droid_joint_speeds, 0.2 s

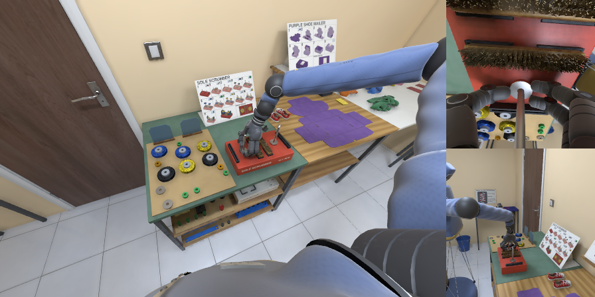R joints 107 53 -121 117 -55 11 -35, 657 -242 839, -4 31 -95, -99 -13 0, 32, tips 0 -29 159, 15 27 160, -15 26 160. Torso joints 637. Head -12 47. Camera 134 -23 1453, 67 -14 -73, -21 -98 0

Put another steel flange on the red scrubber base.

[0.08, 0.02, 0.05, 0.04, -0.08, 0.07, 0.04, 0.78, 0.000, -0.028, 0.008, 0.000, 0.030, 0.008, 0.000, 0.030, 0.010, 0.000, 0.00, 0.00]
